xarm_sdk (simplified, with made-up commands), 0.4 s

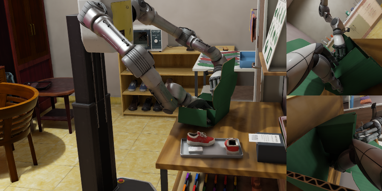R 590 -53 23, 72 -10 -68, 10 99 -5, 0, tips 18 44 133, 24 58 136, 7 56 133, -12 54 130. L 586 109 94, 24 -42 -88, 9 91 -41, 53, tips 9 11 133, 25 -58 135, 6 -58 135, -11 -59 131. Base. Camera 1005 -1644 673, -41 86 -30, 91 42 -5
right.set_servo_cartesian([590.2, -52.5, 23.1, -176.1, 46.9, 177.3])
right.set_gripper_position(0)
right.move_thumb(17.6, 44.1, 132.9)
right.move_index(23.9, 57.6, 135.5)
right.move_middle(7.1, 55.8, 133.5)
right.move_ring(-11.6, 53.7, 129.8)
left.set_servo_cartesian([585.8, 109.2, 93.8, -155.0, 14.5, -178.7])
left.set_gripper_position(434)
left.move_thumb(8.7, 10.8, 132.8)
left.move_index(25.0, -58.4, 135.4)
left.move_middle(6.3, -58.4, 135.3)
left.move_ring(-11.5, -59.5, 131.5)
base.move(0.0, 0.0, 0.0)

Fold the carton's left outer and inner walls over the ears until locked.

right.set_servo_cartesian([592.4, -55.3, 13.1, -175.3, 49.9, 177.7])
right.move_thumb(22.2, 82.3, 110.7)
right.move_index(20.0, 32.5, 122.9)
right.move_middle(5.9, 47.5, 129.2)
right.move_ring(-11.4, 50.4, 128.3)
left.set_servo_cartesian([585.2, 103.0, 75.2, -167.1, 17.4, -181.6])
left.set_gripper_position(328)
left.move_thumb(9.4, 8.0, 133.7)
left.move_index(24.0, -58.9, 135.4)
left.move_ring(-11.5, -59.3, 131.4)
